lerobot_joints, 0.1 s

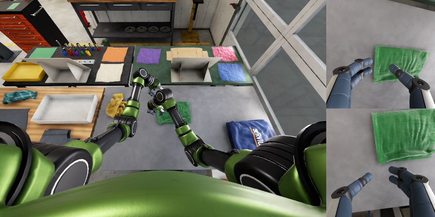R joints -29 10 99 31 -90 123, 462 47 977, 0 -8 -100, 4 -100 8, 36, tips 0 -27 145, 12 26 146, -12 26 147. L joints -8 28 70 45 -88 103, 636 52 977, 0 -11 -99, 5 -99 11, 36, tips 0 27 145, 12 -26 146, -12 -26 146. Torso joints 753. Base. Head 0 62. Camera 100 1 1739, 47 0 -88, 0 -100 0
{"right_j1.pos": -29.4, "right_j2.pos": 9.7, "right_j3.pos": 99.1, "right_j4.pos": 31.1, "right_j5.pos": -90.4, "right_j6.pos": 122.6, "right_grip.pos": 29, "right_thumb_x.pos": 0.0, "right_thumb_y.pos": -27.2, "right_thumb_z.pos": 145.3, "right_index_x.pos": 11.5, "right_index_y.pos": 26.2, "right_index_z.pos": 146.5, "right_middle_x.pos": -11.5, "right_middle_y.pos": 25.8, "right_middle_z.pos": 146.6, "left_j1.pos": -7.7, "left_j2.pos": 27.9, "left_j3.pos": 70.3, "left_j4.pos": 45.4, "left_j5.pos": -88.1, "left_j6.pos": 103.0, "left_grip.pos": 29, "left_thumb_x.pos": 0.0, "left_thumb_y.pos": 27.3, "left_thumb_z.pos": 145.3, "left_index_x.pos": 11.5, "left_index_y.pos": -25.9, "left_index_z.pos": 146.4, "left_middle_x.pos": -11.5, "left_middle_y.pos": -26.0, "left_middle_z.pos": 146.0, "t1.pos": 752.8, "forward.pos": 0.0, "left.pos": 0.0, "turn_left.pos": 0.0, "pan.pos": 0.0, "tilt.pos": 62.0}

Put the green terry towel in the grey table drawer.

{"right_j1.pos": -29.5, "right_j2.pos": 9.6, "right_j3.pos": 99.0, "right_j4.pos": 31.1, "right_j5.pos": -90.2, "right_j6.pos": 122.6, "right_grip.pos": 29, "right_thumb_x.pos": 0.0, "right_thumb_y.pos": -27.2, "right_thumb_z.pos": 145.3, "right_index_x.pos": 11.5, "right_index_y.pos": 26.3, "right_index_z.pos": 146.4, "right_middle_x.pos": -11.5, "right_middle_y.pos": 26.5, "right_middle_z.pos": 146.6, "left_j1.pos": -7.7, "left_j2.pos": 27.8, "left_j3.pos": 70.2, "left_j4.pos": 45.4, "left_j5.pos": -87.9, "left_j6.pos": 102.8, "left_grip.pos": 29, "left_thumb_x.pos": 0.0, "left_thumb_y.pos": 27.4, "left_thumb_z.pos": 145.3, "left_index_x.pos": 11.5, "left_index_y.pos": -26.5, "left_index_z.pos": 146.4, "left_middle_x.pos": -11.5, "left_middle_y.pos": -26.1, "left_middle_z.pos": 146.0, "t1.pos": 744.3, "forward.pos": 0.0, "left.pos": 0.0, "turn_left.pos": 0.0, "pan.pos": 0.1, "tilt.pos": 62.0}
